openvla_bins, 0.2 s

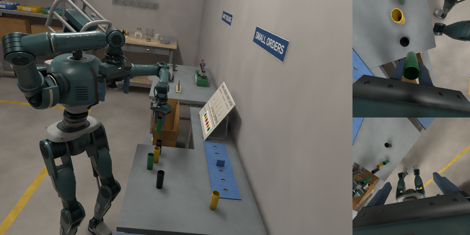R -235 -90 987, -11 89 44, -58 30 -76, 110. L -94 29 1463, -11 89 44, -83 -32 45, 33. Base. Camera 1685, 12 -89 -44

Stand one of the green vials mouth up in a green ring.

128 128 128 128 128 128 255 138 110 167 131 95 111 0 128 128 128
